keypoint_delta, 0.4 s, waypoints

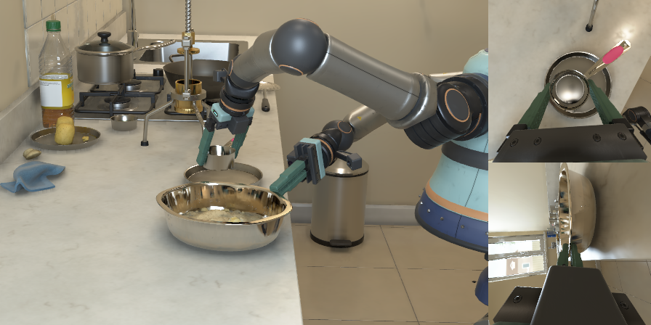R 72 507 1380, -56 23 -79, 20 97 15, 4. L -46 511 1593, -25 89 39, 83 -2 55, 69. Camera 1474, 1 31 95, 100 -2 0

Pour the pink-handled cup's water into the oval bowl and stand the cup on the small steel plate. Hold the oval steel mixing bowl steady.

R500500500502504501501495499 L501509501492501494508500504
